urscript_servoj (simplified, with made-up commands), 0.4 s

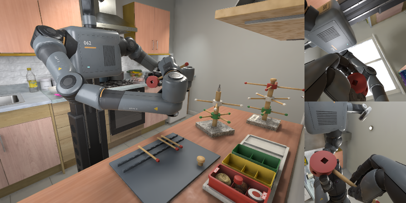R joints 51 14 -40 54 -33 94 57, 492 104 397, -31 90 -30, -58 7 81, 7, tips 17 35 124, 24 58 126, 6 58 125, -14 42 57. L joints 16 55 -30 101 -34 80 13, 418 80 349, 25 -95 -17, 93 28 -23, 46, tips 17 -16 123, 26 -78 125, 6 -78 125, -14 -43 56. Torso joints 832. Base. Camera 872 -457 474, -62 72 -30, 76 65 0
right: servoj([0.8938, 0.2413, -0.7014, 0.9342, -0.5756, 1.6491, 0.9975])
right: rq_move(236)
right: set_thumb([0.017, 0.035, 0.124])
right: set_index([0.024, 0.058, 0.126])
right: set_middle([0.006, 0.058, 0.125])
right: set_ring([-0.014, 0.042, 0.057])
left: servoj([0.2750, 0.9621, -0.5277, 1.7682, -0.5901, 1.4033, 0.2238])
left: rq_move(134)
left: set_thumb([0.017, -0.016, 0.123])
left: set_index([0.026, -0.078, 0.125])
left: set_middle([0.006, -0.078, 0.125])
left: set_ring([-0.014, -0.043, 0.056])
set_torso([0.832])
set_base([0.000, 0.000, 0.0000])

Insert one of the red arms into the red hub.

right: servoj([0.8864, 0.2977, -0.6821, 0.9663, -0.5663, 1.6548, 1.0407])
right: rq_move(188)
right: set_thumb([0.017, 0.026, 0.124])
right: set_index([0.026, 0.068, 0.125])
right: set_middle([0.006, 0.067, 0.124])
right: set_ring([-0.013, 0.040, 0.063])
left: servoj([0.2747, 0.9622, -0.5273, 1.7696, -0.5905, 1.4016, 0.2238])
left: rq_move(173)
left: set_thumb([0.021, -0.056, 0.110])
left: set_index([0.024, -0.054, 0.120])
left: set_middle([0.006, -0.056, 0.117])
left: set_ring([-0.013, -0.043, 0.056])
set_base([0.000, 0.000, 0.0002])
